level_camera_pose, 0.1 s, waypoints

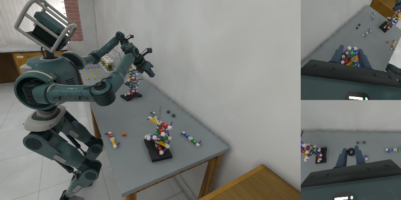R 18 319 963, 52 69 50, 69 0 -72, 24. L -119 297 1324, 59 70 -41, -56 0 -83, 44. Base. Camera 1429, 2 46 89, 100 -4 0
R504580491552569550569500428024 L470574581559570459444500417044 B500500500

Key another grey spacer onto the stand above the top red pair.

R504580491551569551570500429015 B511466486
